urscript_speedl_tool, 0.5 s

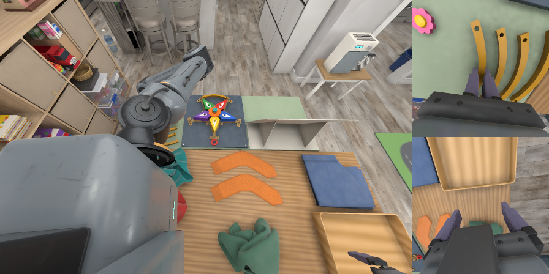R 478 560 -188, 14 99 3, 5 2 -100, 94. L -282 754 482, 0 100 0, -1 0 -100, 14. Base. Head 86 63. Camera 781, 0 89 45, 100 0 0

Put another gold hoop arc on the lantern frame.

speedl(in_tool([0.000, 0.000, 0.000, 0.00, 0.00, 0.00]), a=5) # right
rq_move(0) # right
speedl(in_tool([0.155, 0.024, -0.107, 0.00, 0.00, -0.21]), a=5) # left
rq_move(255) # left
set_base([0.000, 0.000, 0.000])
set_head([0.00, 0.00])
